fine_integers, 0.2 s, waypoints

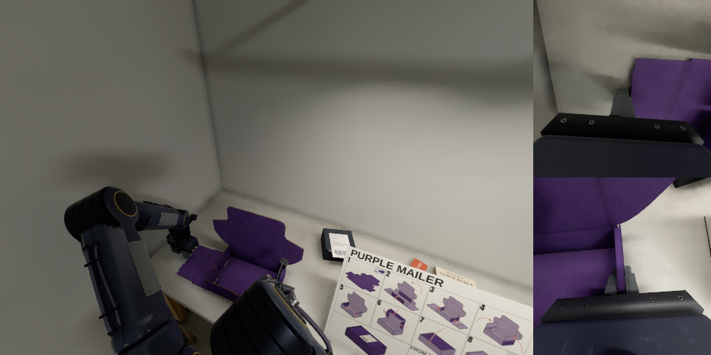R 418 108 27, 56 -1 -83, -4 -100 -1, 9. L 422 513 13, 0 8 -100, -4 -100 -8, 0. Base. Camera 55 32 760, 78 27 -57, 33 -94 0
41778,10824,2700,-30053,605,-9132,914,42235,51265,1256,-30626,603,83,0,0,0,0

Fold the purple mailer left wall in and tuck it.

41846,10419,2110,-30058,533,-9424,637,42272,50470,1192,-30880,684,92,0,17,7,0
